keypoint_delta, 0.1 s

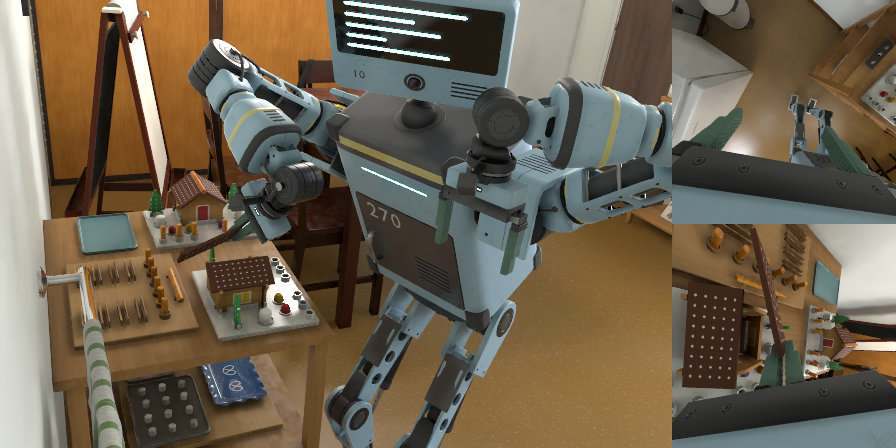R -147 600 1172, -56 72 41, -54 -69 48, 6. L 247 451 881, 0 100 0, -70 0 72, 110. Base. Camera 740, 4 43 90, 100 -8 0

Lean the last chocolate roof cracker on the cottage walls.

R545528498481475522490463529 L500500500499500500499500500 B500500500
